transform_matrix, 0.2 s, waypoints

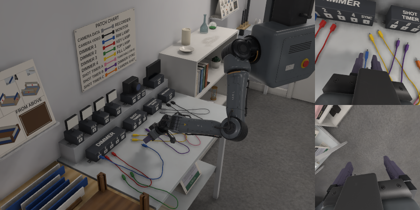R 448 -490 176, 0 0 -100, 0 -100 0, 94. L 285 571 61, 57 30 -76, 45 -89 -1, 27. Base. Camera -1008 1194 1126, 76 -40 -51, -47 -88 0
right matrix: 1.000 -0.001 0.000 0.448 -0.001 -1.000 0.000 -0.490 0.000 0.000 -1.000 0.176; gripper: 0.094
left matrix: 0.682 0.455 0.573 0.285 0.344 -0.891 0.298 0.571 0.646 -0.006 -0.764 0.061; gripper: 0.027
base: 0.000 0.000 0.000

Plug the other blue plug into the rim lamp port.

right matrix: 1.000 -0.001 0.000 0.448 -0.001 -1.000 0.000 -0.489 0.000 0.000 -1.000 0.175
left matrix: 0.682 0.454 0.573 0.294 0.344 -0.891 0.297 0.577 0.646 -0.006 -0.764 0.036
